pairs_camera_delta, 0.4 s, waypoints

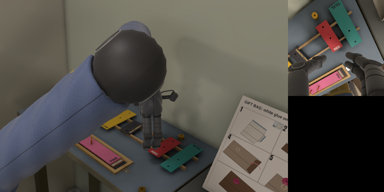R 14 131 1204, -4 87 48, 17 48 -86, 55, tips 0 -39 177, 15 38 178, -15 38 178. Base. Camera 775, 4 -87 -48

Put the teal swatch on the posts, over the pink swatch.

position x=+79 y=+12 z=-5 rotation rx=+0.9 ry=-22.6 rz=-12.5 grip=+1 thumb thumb_x=+0 thumb_y=+0 thumb_z=+0 index index_x=+0 index_y=+1 index_z=+0 middle middle_x=+0 middle_y=+0 middle_z=+0
